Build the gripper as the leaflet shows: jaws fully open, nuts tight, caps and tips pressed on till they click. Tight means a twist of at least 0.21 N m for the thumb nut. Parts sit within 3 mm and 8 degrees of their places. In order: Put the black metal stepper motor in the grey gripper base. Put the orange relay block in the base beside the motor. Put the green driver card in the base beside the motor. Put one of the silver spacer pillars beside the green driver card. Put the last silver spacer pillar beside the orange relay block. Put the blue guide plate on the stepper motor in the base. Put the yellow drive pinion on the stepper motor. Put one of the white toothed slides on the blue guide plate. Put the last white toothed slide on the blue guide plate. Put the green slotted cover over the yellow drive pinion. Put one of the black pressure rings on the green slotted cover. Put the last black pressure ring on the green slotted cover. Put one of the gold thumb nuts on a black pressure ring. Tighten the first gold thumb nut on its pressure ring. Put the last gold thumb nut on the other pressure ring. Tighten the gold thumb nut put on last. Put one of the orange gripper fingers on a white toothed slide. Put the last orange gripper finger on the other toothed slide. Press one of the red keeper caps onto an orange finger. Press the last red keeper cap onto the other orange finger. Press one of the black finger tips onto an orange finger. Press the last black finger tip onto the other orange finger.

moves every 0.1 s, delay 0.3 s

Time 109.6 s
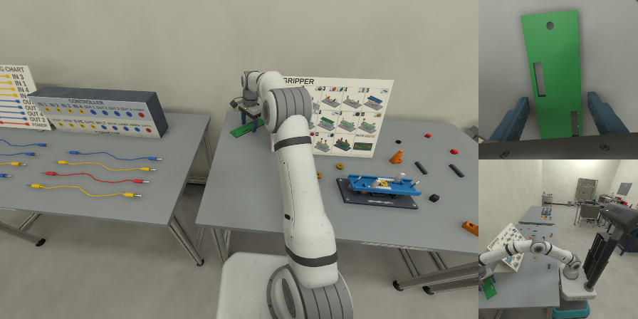C547 R516632430499600500440500580062e529553340

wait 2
R496496498
R490488495500499500500
R485480487500497500500
R483477476500496500500
R483477465500496499500
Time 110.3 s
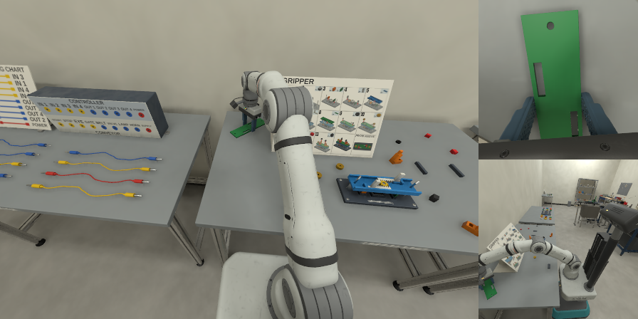C547 R515631429499600499440500580055e529552339

R484480456500496499500
R488482452
R492483450500499500500
R497483450500501500500
R502483449500504500500
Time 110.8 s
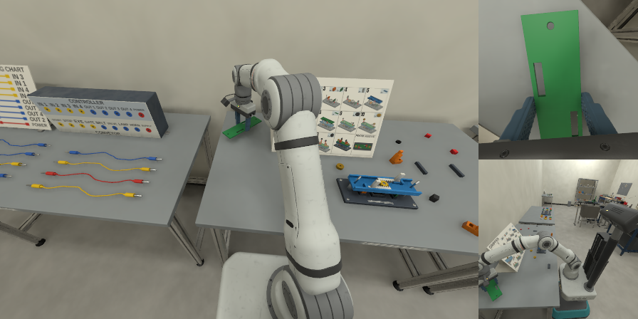C547 R506620413500600500434500575055e527536323

R507483450499506500500
R512484450499508500500
R517485452499511500500
R523485454499514500500
R530487459500516500500
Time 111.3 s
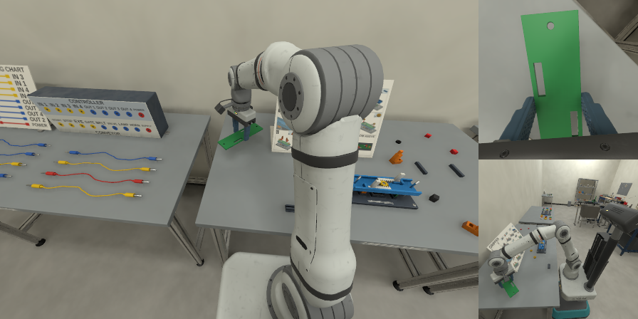C547 R506611386500600501439500579055e531522298

R537489465500517500500
R543491470499518500500
R547492474499518500500
R549494478499517499500
R551495482500516499500
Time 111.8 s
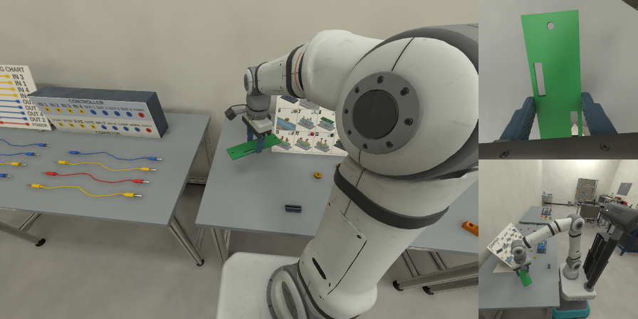C547 R524605362499600500466499594055e540516276

R552496487500515499500
R554497491500512499500
R554498495499510499500
R555499497499509500500
R555499497500508500500
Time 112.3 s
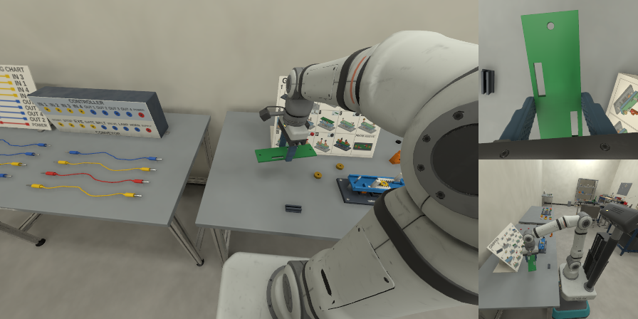C547 R547603353500600501491499600055e542515265

R555499497500507499500
R555499497500506499500
R556499498499505499500
R556500498500504499500
R555501498500502500500
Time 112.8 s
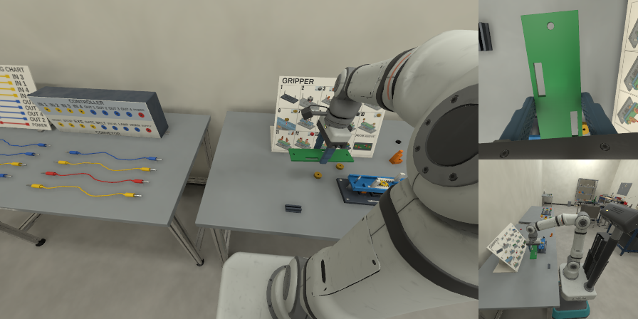C547 R575602351499600500505500600055e545515269

R552502498500501501500
R548503498500501501500
R543504498500501502500
R537504499
R531504499501500501500
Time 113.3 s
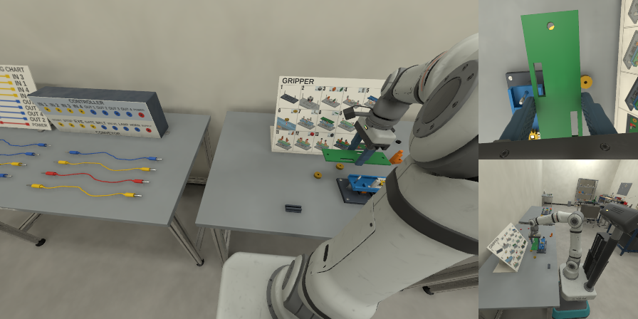C547 R605603349498600500510500599055e553517278

R523503499502500501500
R515501499503500501500
R507501500
hold
hold
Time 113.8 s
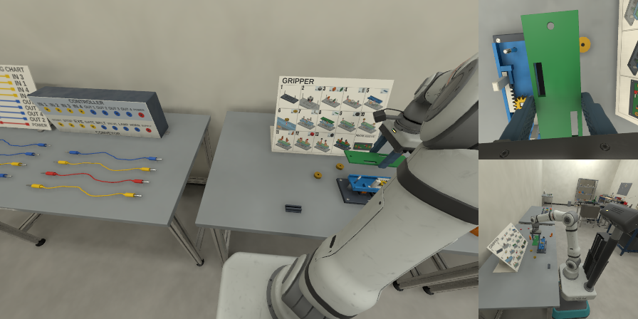C547 R619605348495600502510498599055e561519283

R501499489499501499500
R502499478499501498500
R502499470499500497500
R502499469499500497500
R502499475
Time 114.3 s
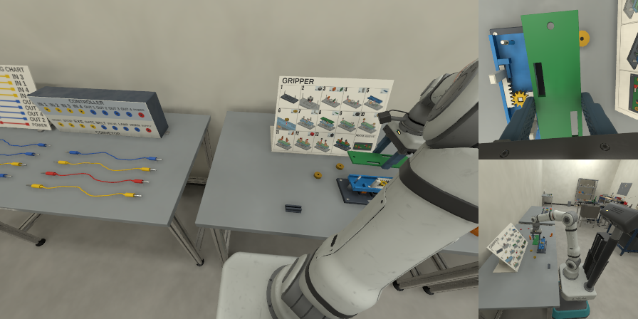C547 R620605345496600503511498599055e559518280

R502498482499500499500
R501499491499500499500
hold
hold
hold
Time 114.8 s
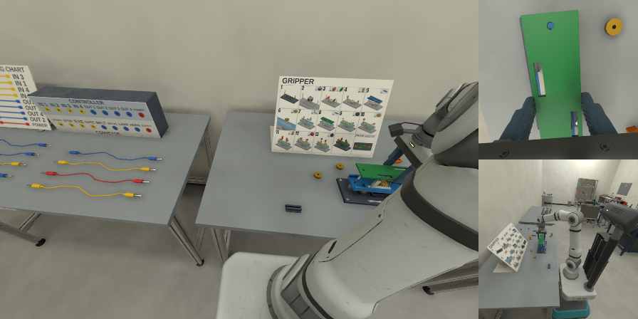C547 R621605333499600502511498599055e555516274

R500503500
R500506500
R500506500
R500504500
R500503500
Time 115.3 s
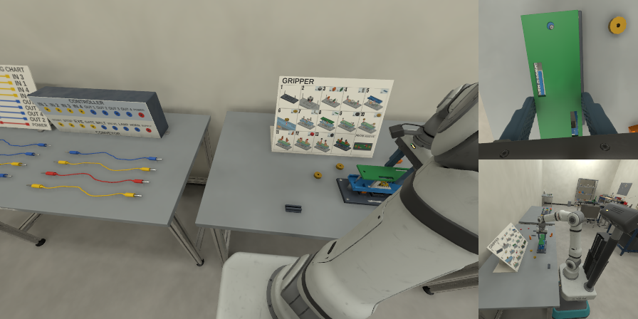C547 R621606332500600501511499599055e555516274

R500503500
R500505500
R500507500
R500512500
R500515500
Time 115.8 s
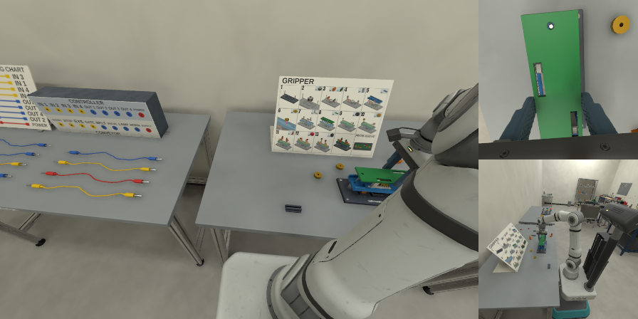C547 R621608332500600501511499599055e556516275

R500510500
R500503500
hold
hold
R500502500
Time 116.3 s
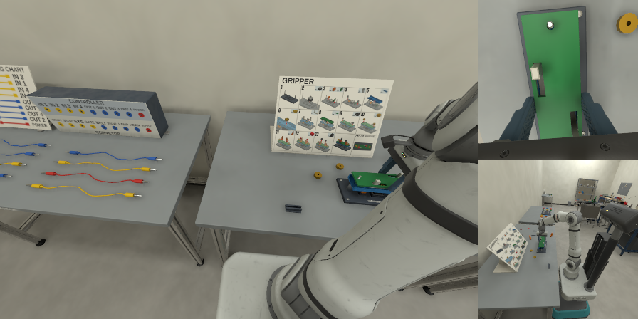C547 R621614332500600501511499599055e557517276

R500504500
R500505500
R500504500
hold
hold
R500500500
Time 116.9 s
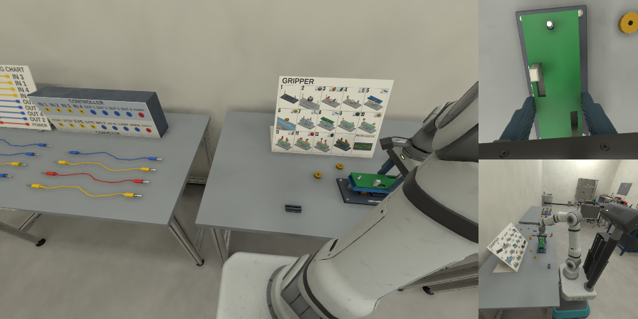C547 R621615332500600501511499599055e558517277

hold
R500500500500500500510
R500500500500500500509
hold
hold
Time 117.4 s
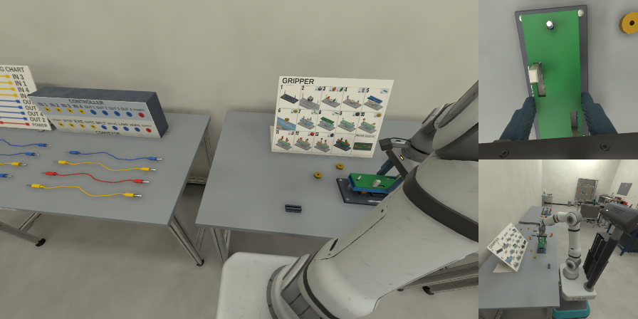C547 R621616332499600501511499599055e558517277

R500498500
R500489499
R500478499
R500469499
R500464500499500499500
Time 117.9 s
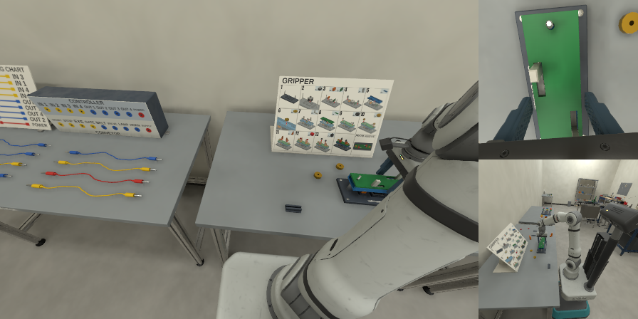C547 R621613332499600501511499599064e557517276

R500466500
R500471500
R500483500
hold
R500500500
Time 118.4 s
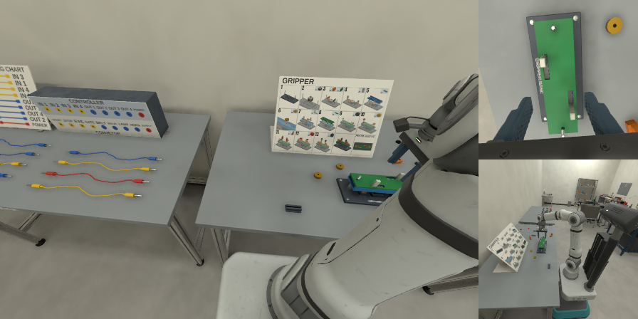C547 R621596332500600501511499599064e553516273

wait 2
B500500504
B499500510
B499500519
B498500529
R499500501 B497500538
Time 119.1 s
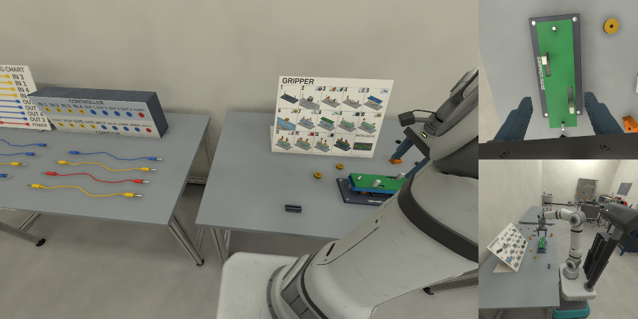C547 R621596332500600500511500599064e553516272

B497500548
B497500558
R500500501 B496500567
R500500500 B496500577
B496500585
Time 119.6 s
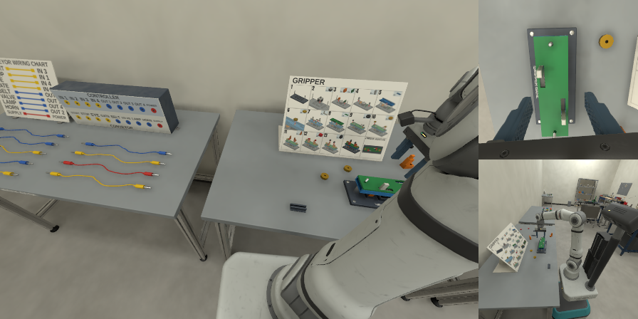C547 R621596332500600500511500599064e553516272

B495500594
B495501600
R499500501 B494501606
B494502611
B494502617
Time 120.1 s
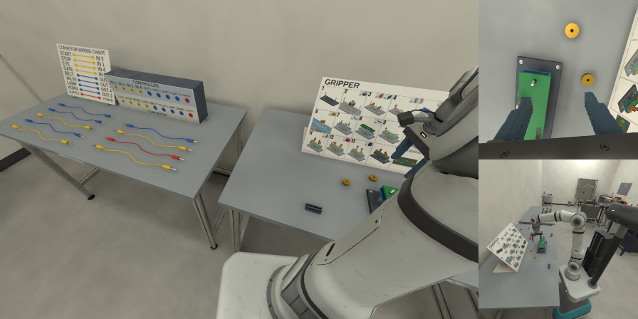C547 R621596332500600500511500599064e553516272

B494502622
B494502625
B493500626
B493503626
B493503626
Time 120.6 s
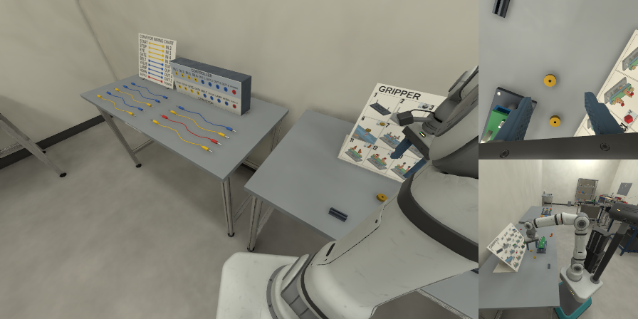C547 R621596333500600500511500599064e553516272

B491501625
B495506617
B494504611
B493501608
B495506601
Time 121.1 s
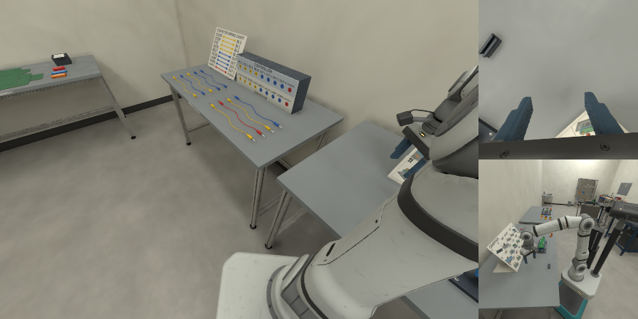C547 R621596333500600501511499599064e551516274

B493503598
B492503596
B494507589
R497500503 B492504585
B493505581
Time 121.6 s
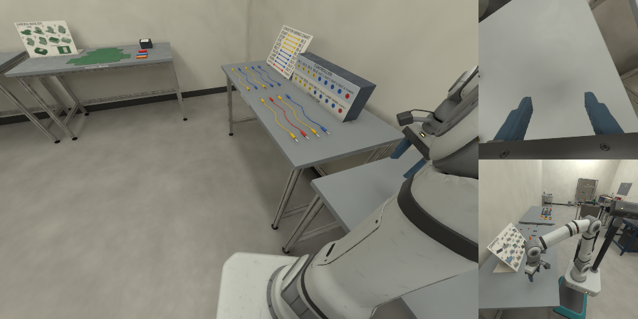C547 R620596333500600501511499599064e551516274

B496508571
B494506562
B495506554
B495507547
R499500501 B495507539
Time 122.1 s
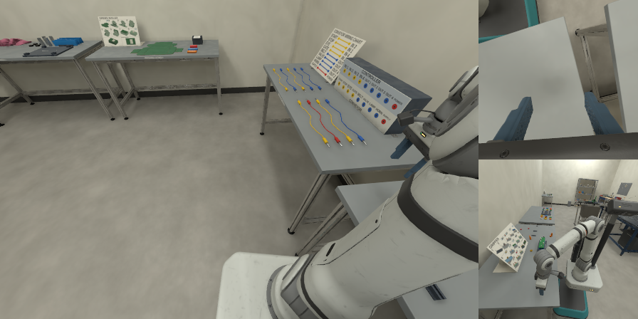C547 R621596332500600500511500599064e553516272

B497507531
R500500500
B495507514
R502500498 B489507509
B482507508
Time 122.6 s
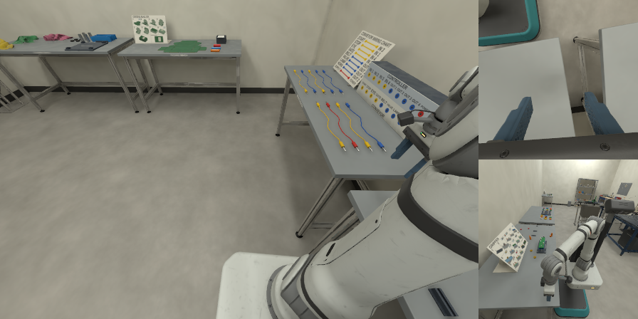C547 R621596332500600500511500599064e553516272

B476507508
B469506511
B463506514
B457505515
B453504516
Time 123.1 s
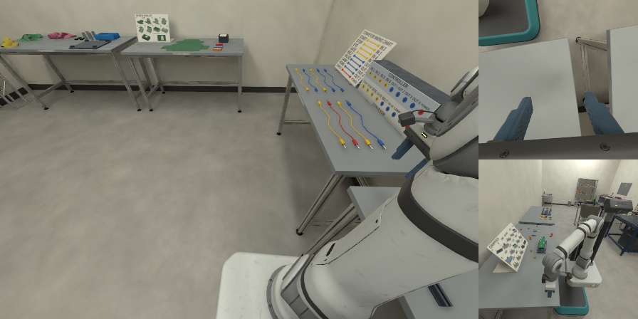C547 R621596332500600500511500599064e553516270

B449503516
B445503516
B442502516
B440501516
B440501516
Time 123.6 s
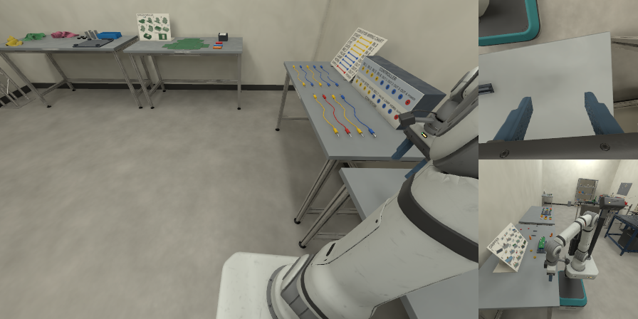C547 R621596332500600500511500599064e553516269

B440500516
B441499516
B442499516
B445498514
B449498514
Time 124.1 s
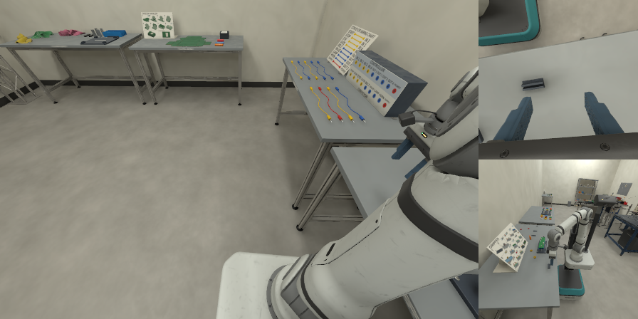C547 R621596332500600500511500599064e553516269

B454497512
B459497511
B464497508
B470497505
B477496503
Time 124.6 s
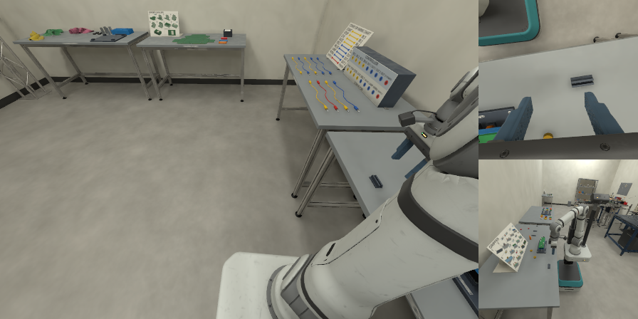C547 R621596332500600501511499599064e553516270

B484496501
B492496499
R500500501 B497496497
B500496492
B500496485
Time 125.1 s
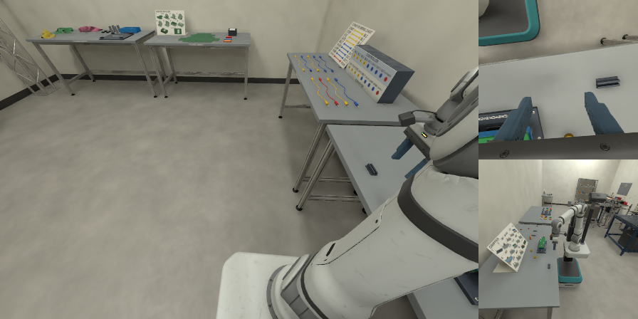C547 R621596332500600501511499599064e553516272

B500496476
R500500499500501500500 B501496466
R501500499 B501496457
B500496449
B500496440
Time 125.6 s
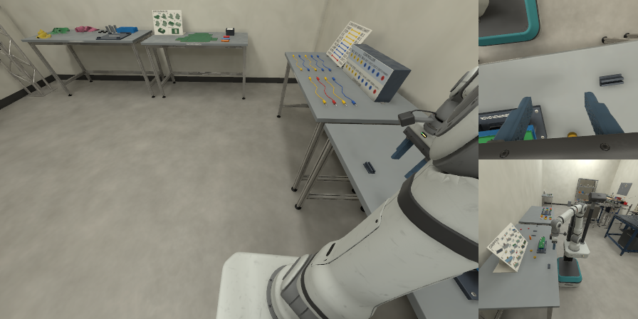C547 R621596332500600501511499599064e553516273

B501495433
B500496424
R500499499 B501495416
B500494408
R502501500 B500495401
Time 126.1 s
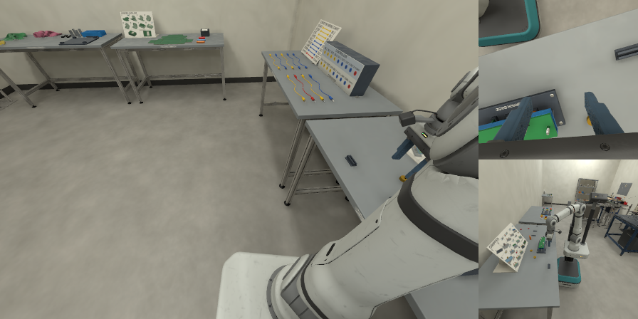C547 R621596332500600500512500599064e553516272

B499495395
B501493390
B500494387
B500494383
R500499499 B502490385
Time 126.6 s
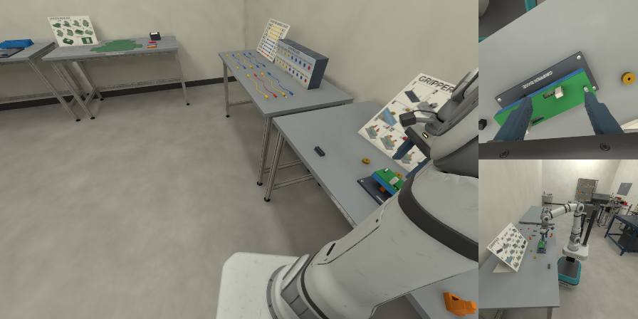C547 R622595332500600501512499599064e554516272

B501493386
B501493384
B504490386
B501494387
B501493384
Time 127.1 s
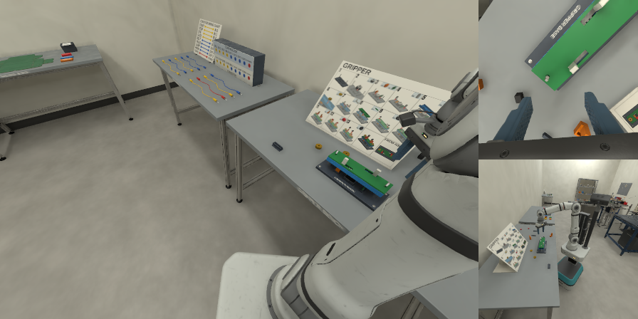C547 R622595332501600501512499599064e556516273

B503489392
B500494399
B498494398
B500489403
B497492406
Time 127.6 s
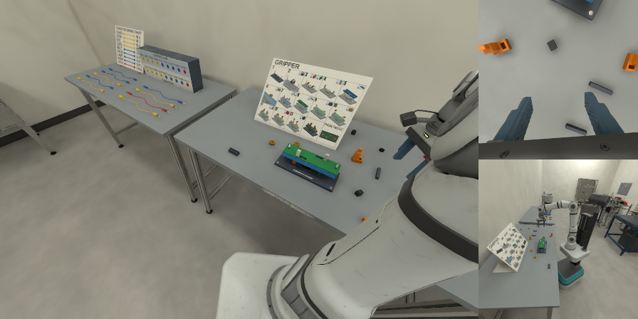C547 R621597332499600500512500599064e552516271

B499491406
B500487415
B497491423
B497490426
B497487432
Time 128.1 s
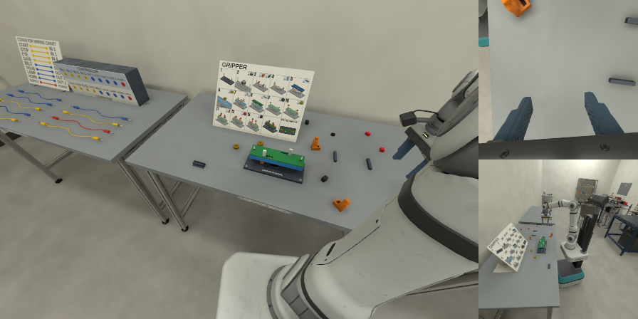C547 R622596332500600501512499599064e553516272

B496489436
R497497498 B496488440
B498486447
B498487454
R498499499 B499487463
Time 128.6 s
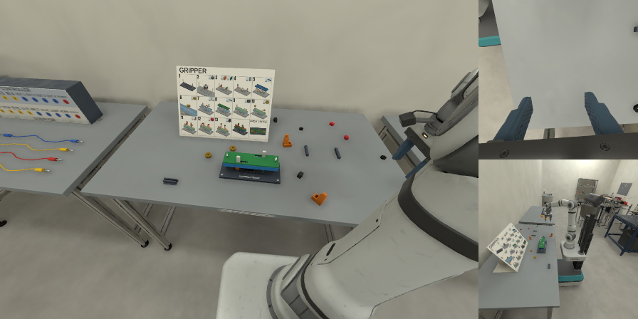C547 R622595332501600501512499599064e554516273

B499486472
hold
R499499500
R499500501
hold
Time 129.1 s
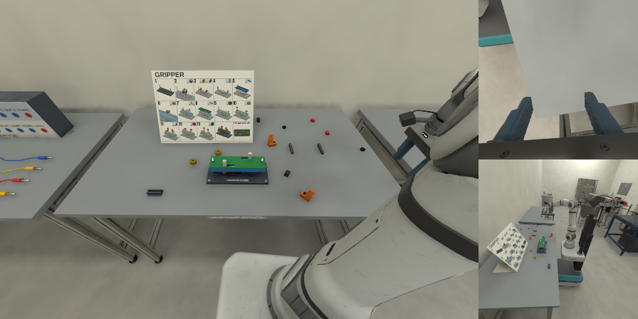C547 R622596332500600500512500599064e553516272

hold
hold
hold
R503505511500505500500 B500500500
R506511523500512500477
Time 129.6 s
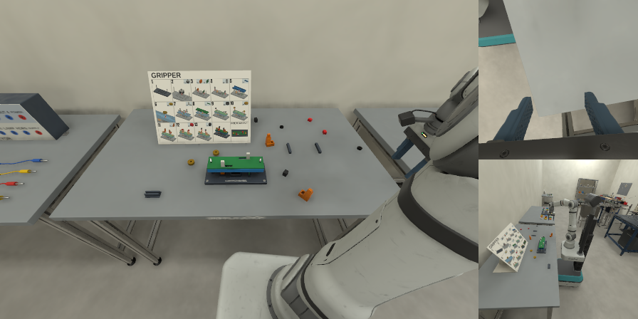C547 R621596332500600500512500599064e553516272

R509516533500521500500
R509518539500528500500
R510520540501533500500
R510520540501535500500
R510518538501536500500
